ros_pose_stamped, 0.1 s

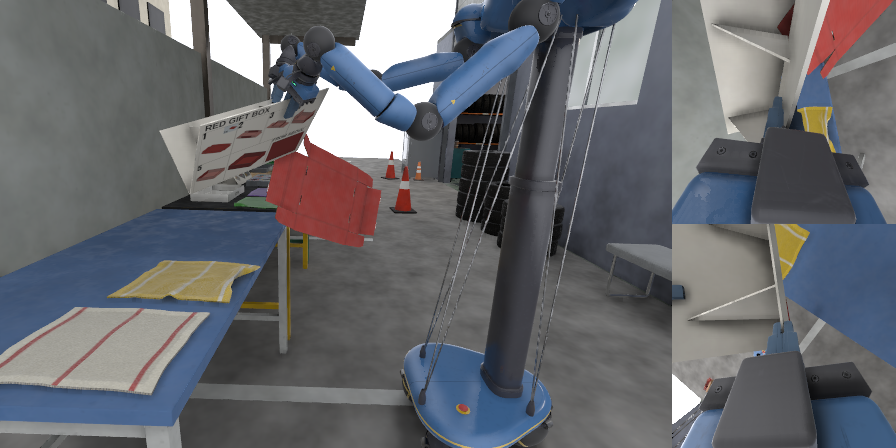R 772 -114 1313, 21 43 -88, 63 -75 -22, 3. L 705 133 1273, 41 -62 -67, -62 35 -70, 7. Base. Camera 592 1199 1232, -3 -97 -26, -100 2 3
right_pose: {position: {x: 0.7724, y: -0.1141, z: 1.3134}, orientation: {x: -0.918, y: -0.310, z: -0.172, w: 0.177}}
right_gripper: {position: 0.0028}
left_pose: {position: {x: 0.7046, y: 0.1334, z: 1.2727}, orientation: {x: -0.403, y: 0.821, z: -0.402, w: 0.051}}
left_gripper: {position: 0.0073}
base: {forward: 0.0000, left: 0.0000, turn_left: 0.000}

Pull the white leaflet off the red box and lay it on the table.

right_pose: {position: {x: 0.7731, y: -0.1164, z: 1.3024}, orientation: {x: -0.915, y: -0.285, z: -0.184, w: 0.217}}
right_gripper: {position: 0.0005}
left_pose: {position: {x: 0.7162, y: 0.1362, z: 1.2859}, orientation: {x: -0.382, y: 0.847, z: -0.364, w: 0.062}}
left_gripper: {position: 0.0000}
base: {forward: 0.0001, left: 0.0000, turn_left: 0.000}
